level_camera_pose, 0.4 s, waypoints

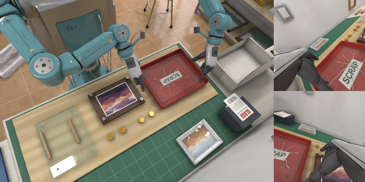R 55 669 396, 29 96 5, 22 -1 -98, 70, tips 15 -12 123, 16 102 125, 6 43 75. L 327 671 454, -28 96 -5, -21 -1 98, 71, tips 15 12 123, 15 -104 124, 6 -44 74. Base. Camera 768, 6 89 45, 100 -6 0
R514667349529596505522499402070t500500500i500500500m500500500 L582668363472596495479499598071t500500500i500500500m500500500 B500500500

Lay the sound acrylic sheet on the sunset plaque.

R501670356532594493478500402070i500503499 L569670340468594507522500598070i500499500
